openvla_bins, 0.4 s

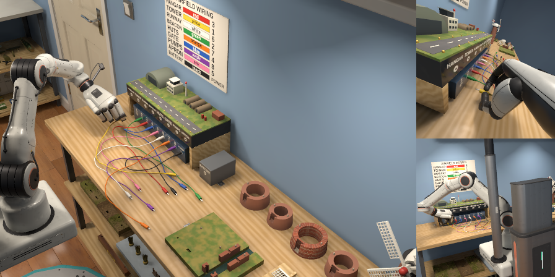R -379 -79 2053, 40 71 58, 59 29 -76, 0, tips 24 52 154, 26 77 157, 9 64 89, -15 61 79, -31 59 72. Base. Camera 1181, 0 -81 -59

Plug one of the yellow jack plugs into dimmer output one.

132 130 133 128 130 127 0 128 128 128 128 128 128 128 128 128 128 128 128 128 128 128 128 128 128
